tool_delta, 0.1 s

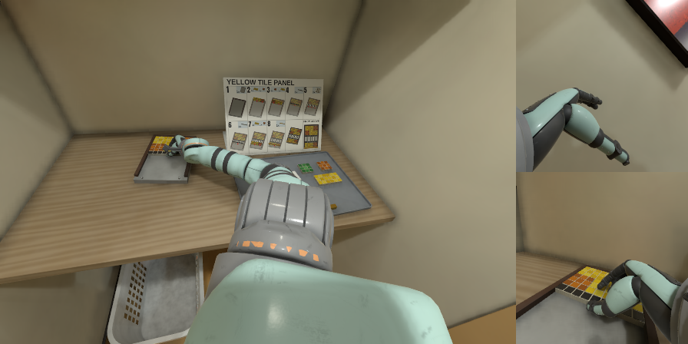R -287 525 667, -67 73 14, -8 -26 96, 15, tips 13 20 105, 13 59 106, 6 37 62. L -359 411 -300, -64 -17 75, 70 25 66, 81, tips 13 10 103, 18 -89 104, 3 -89 105. Base. Head -78 41. Camera 1401, 7 67 74, 100 -10 0

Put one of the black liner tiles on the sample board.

R500502500500500500499t500499500i500500500m500500500 L500500500500500500500 B500500500 E500500
